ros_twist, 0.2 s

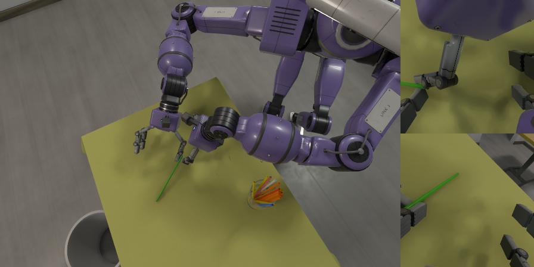R 637 -476 50, 82 -1 -58, 6 -99 11, 127. L 559 -392 41, 5 -48 -87, -100 -4 -4, 128. Camera 826 -213 835, -37 -18 -91, -32 95 -5

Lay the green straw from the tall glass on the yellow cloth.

right_twist: {linear: {x: -0.019, y: 0.001, z: -0.051}, angular: {x: -0.09, y: 0.20, z: -0.03}}
right_gripper: {position: 0.127}
left_twist: {linear: {x: -0.020, y: 0.002, z: -0.038}, angular: {x: -0.11, y: 0.24, z: -0.03}}
left_gripper: {position: 0.128}
